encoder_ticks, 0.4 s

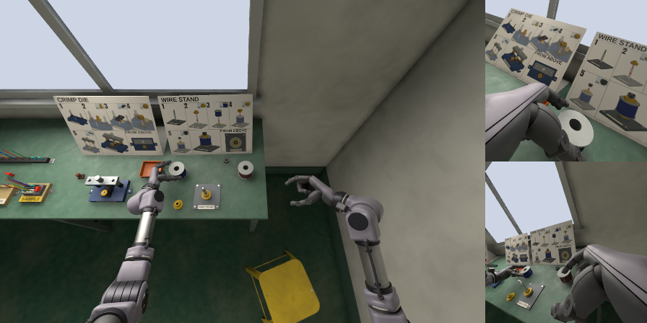R joints -7 23 121 65 -62 24, 440 -172 232, -7 82 -57, 100 9 0, 36, tips 15 11 124, 24 82 126, 5 44 74, -11 40 66, -27 38 59. L joints 11 13 68 40 -20 34, 609 327 58, 53 -60 -60, -76 -65 -1, 88, tips 15 4 125, 25 -96 127, 5 -102 126, -11 -40 66, -27 -37 59. Torso joints 578. Base. Head 0 62. Camera 224 0 872, 47 0 -88, 0 -100 0
1972,2307,3420,2785,1339,2326,36,15,11,124,24,82,126,5,44,74,-11,40,66,-27,38,59,2175,2190,2819,2507,1817,2431,88,15,4,125,25,-96,127,5,-102,126,-11,-40,66,-27,-37,59,578,0,0,2048,2049,2754

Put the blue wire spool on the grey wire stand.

1971,2307,3420,2786,1340,2326,36,15,11,124,24,82,126,5,44,75,-11,40,66,-27,38,59,2203,2175,2762,2541,1839,2378,75,15,-4,124,25,-92,126,5,-91,125,-11,-40,67,-27,-37,59,578,0,0,2048,2048,2754
